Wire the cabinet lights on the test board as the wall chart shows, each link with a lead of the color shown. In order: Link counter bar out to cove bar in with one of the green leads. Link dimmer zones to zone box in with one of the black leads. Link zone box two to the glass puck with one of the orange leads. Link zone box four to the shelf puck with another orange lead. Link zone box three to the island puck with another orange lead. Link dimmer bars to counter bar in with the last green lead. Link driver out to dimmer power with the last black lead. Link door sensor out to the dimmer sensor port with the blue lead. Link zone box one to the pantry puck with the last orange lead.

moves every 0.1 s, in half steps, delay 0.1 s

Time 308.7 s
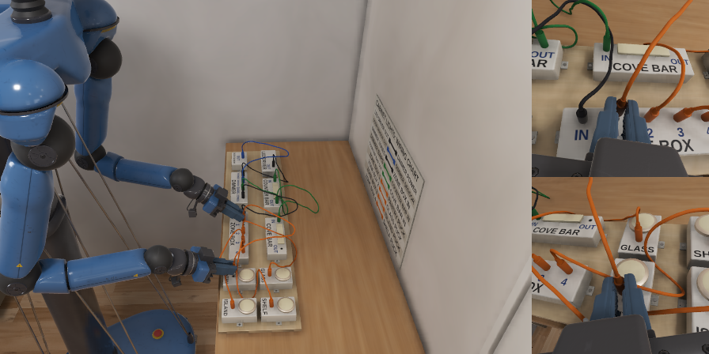C537 R477747467580550533538500407010e356702422 L482748523581557490487500401011e357705550

hold
R496506500 L497504499
R493512499 L496510500498500501500
R495514498 L497512499
R497514499 L498514501
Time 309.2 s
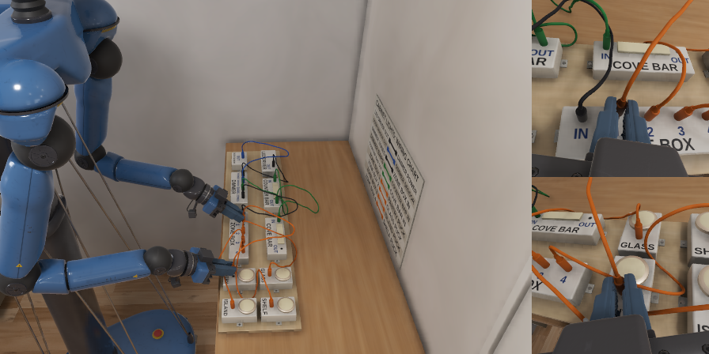C537 R476748467580550533538500407010e356702422 L481749523581558489487500401011e357705550

R497516499 L498514501
R497518499499500503500 L497518502500500504500
R496524497498498505500 L495524503
R495530498498498508500 L495530503
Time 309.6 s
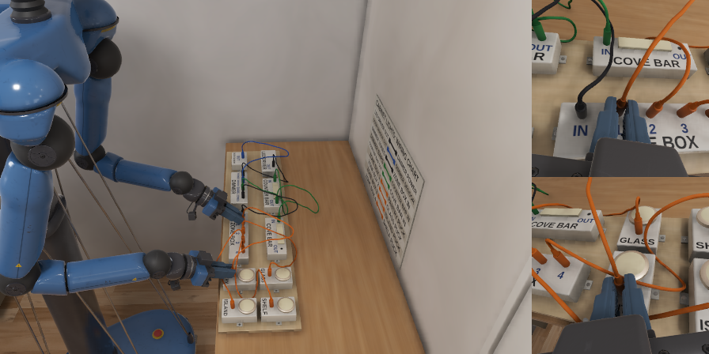C537 R476751467581549533538500407010e356702422 L481751523581557489487499401011e357705550

R495528498 L495528503
R496520497 L497520504502498508500
hold
hold
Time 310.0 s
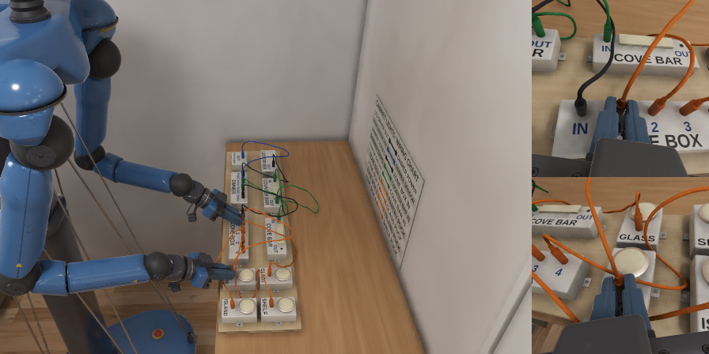C537 R476752467580549534538500408010e356702422 L481752523582557489487500401011e357705550

hold
R497510499497500504500 L498508501500500504500
R500500500499500503500 L502500499501500502500
R501498502499500503500 L502498499
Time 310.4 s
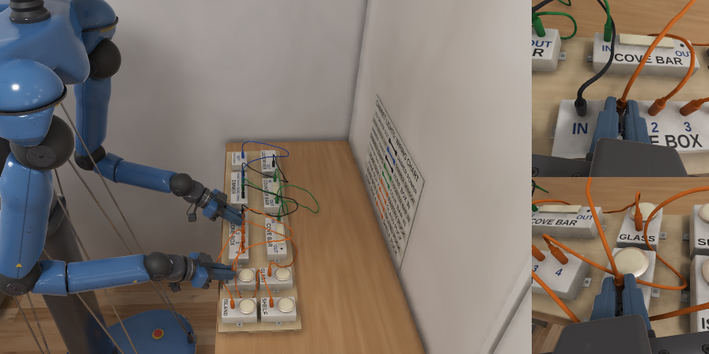C537 R476752467581549533538500408010e356702422 L481752523582557489487499401011e357705550

hold
hold
hold
hold
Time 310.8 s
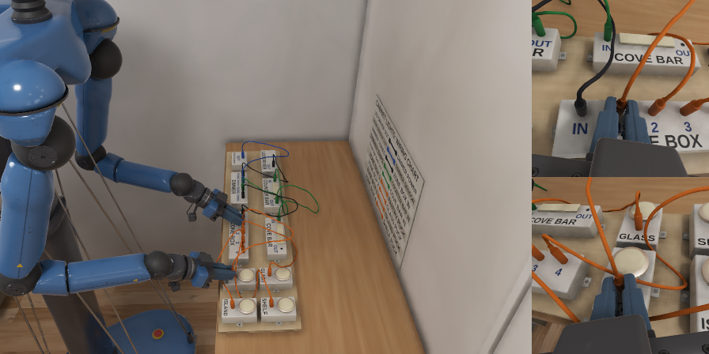C537 R476752467580550533538500408010e356702422 L481752523581558490488500401011e357705550

hold
R500498500500500500510 L500496500499500498510
R500498500502500499509 L500496500499500498509
hold
L500498500
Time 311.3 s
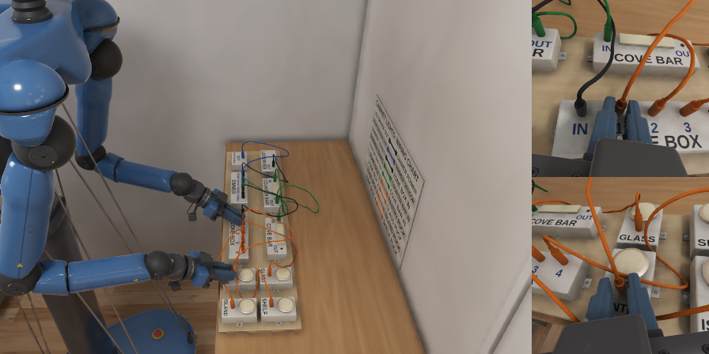C537 R476752467580550533538501408020e356702422 L481752523581557490488500401020e357705550

R500502500500500500497
R500500500498500501490
hold
R500500500500500500508
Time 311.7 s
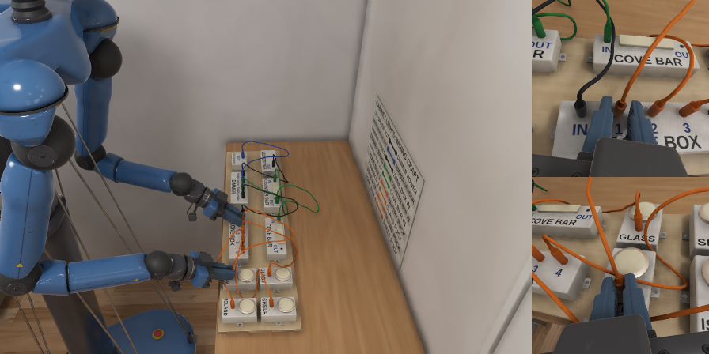C537 R476752467580551533538500408011e356702422 L481752523581557490488500401020e357705550

hold
hold
hold
hold
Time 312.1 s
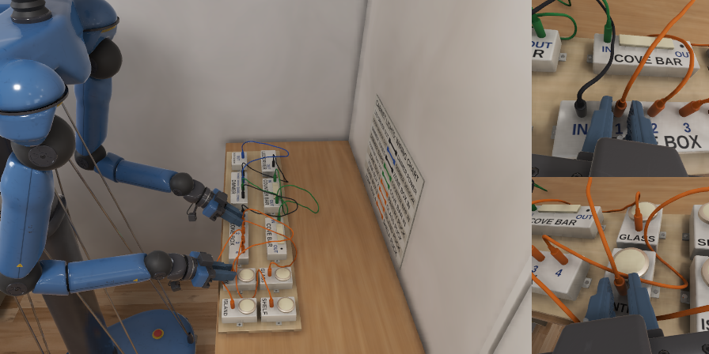C537 R476752467580550533538500408019e356702422 L481752523581557490488500401020e357705550

R489496497 L489496501
R471490489498500501500 L470486503499500503500
R461470483499500498500 L460464506500500500500
R463440482502500492500 L462436510499502489500
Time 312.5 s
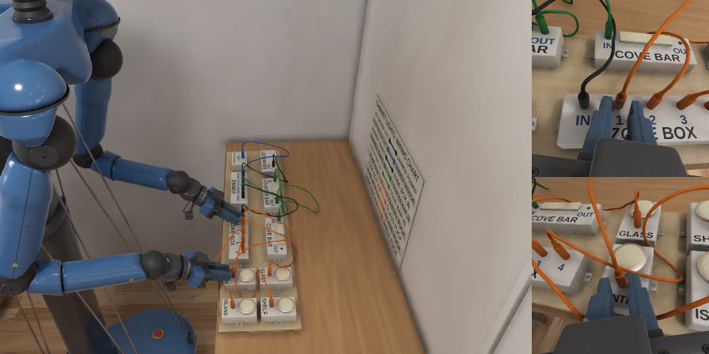C537 R472750466580551533538500408019e353701421 L477750524581558489488499401020e355704551

R470418478505502488500 L465416515497500481500
R473408472506504485500 L467408523497498479500
R473408464504508486506 L465408531498496480506
R471412456500510488500 L458412539500494484500
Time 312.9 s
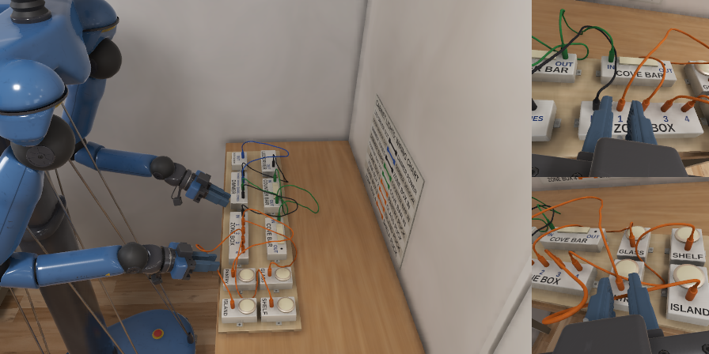C537 R465732460585542532536499407019e341694420 L469731528588547489488499401020e342698553

R470420455500512491500 L456422540502492487500
R472434458497512495500 L460434538503492489500
R481458469 L471456530504494491500
R494482485499504498500 L488480516
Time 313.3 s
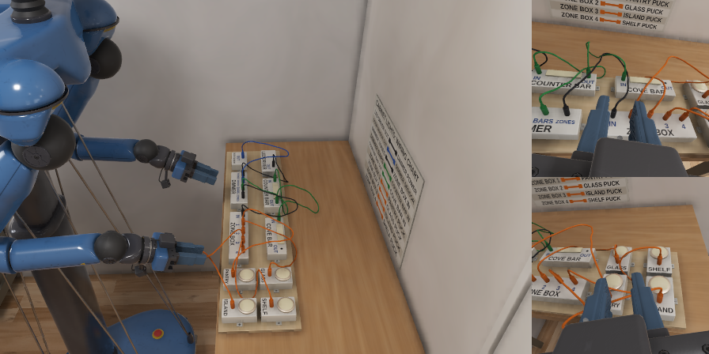C537 R459716451589538525528497404025e329685425 L459715536592539494493502400026e328688551

hold
hold
hold
hold
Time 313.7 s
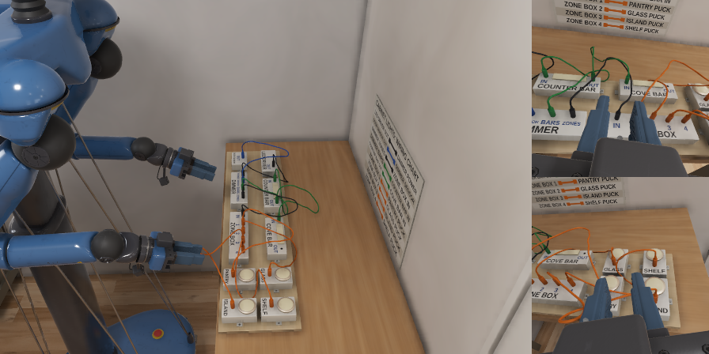C537 R459715450589538524527496404025e327684428 L459714537592538495494503400026e325686549

hold
hold
hold
R499500498
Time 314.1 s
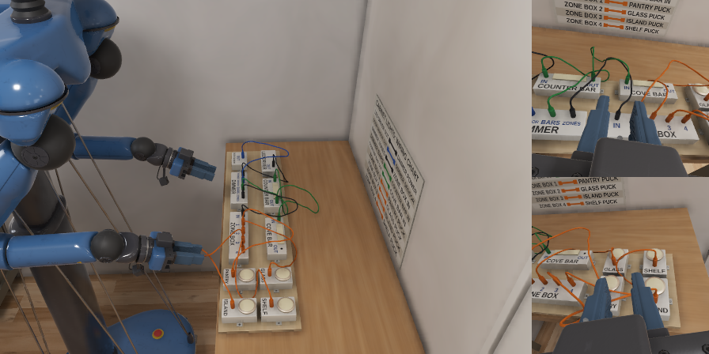C537 R458715450589538524527496404025e327684428 L459714537592538495494503400026e325686549

hold
R499500498
hold
hold
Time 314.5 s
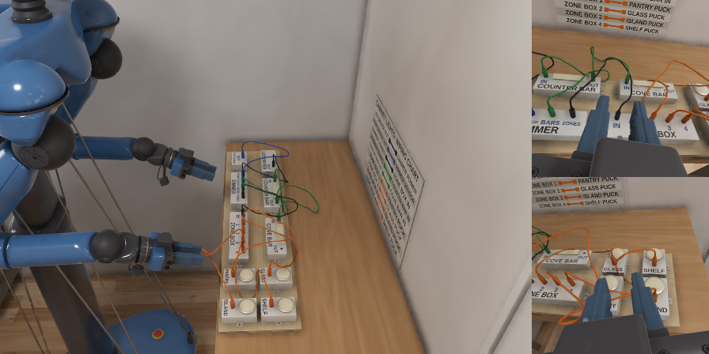C537 R458715449589538524527496404025e327683429 L459714537592538495494503400026e325686549

hold
hold
hold
R500500500
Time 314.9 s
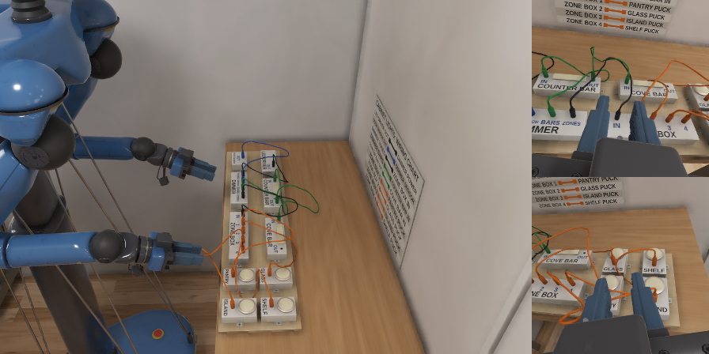C537 R458715449589538524527496404025e327683429 L459714537592538495494503400026e325686549

hold
hold
hold
hold
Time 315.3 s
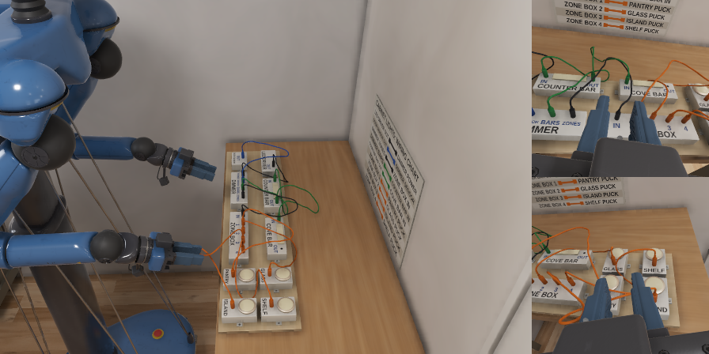C537 R458715449589538524527496404025e327683429 L459714537592538495494503400026e325686549

done
